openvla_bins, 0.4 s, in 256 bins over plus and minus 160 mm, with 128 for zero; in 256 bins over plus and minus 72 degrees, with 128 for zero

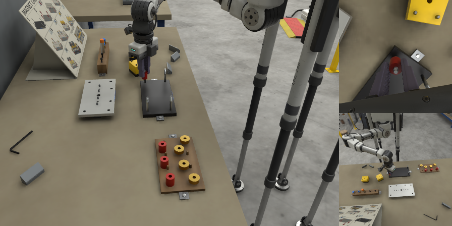R -92 -149 1150, -3 81 58, 55 -47 69, 21. Base. Camera 608, 2 -81 -58

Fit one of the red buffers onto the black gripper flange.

128 139 136 128 128 128 1 128 128 128
